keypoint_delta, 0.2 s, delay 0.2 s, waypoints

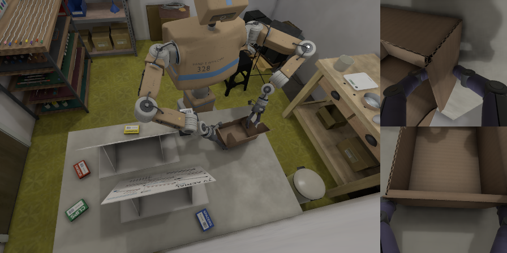R 225 940 506, 62 75 22, 37 -3 -93, 126, tips 0 -69 146, 0 79 143. L 414 935 582, -25 80 -54, 83 47 31, 25, tips 0 21 146, 0 -21 147. Base. Camera 973, 5 85 52, 100 -6 0

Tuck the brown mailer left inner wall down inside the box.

R500502500505499491496499506t500530504i500463509 L499501500489494495514508504t500498500i500505499 B500500500
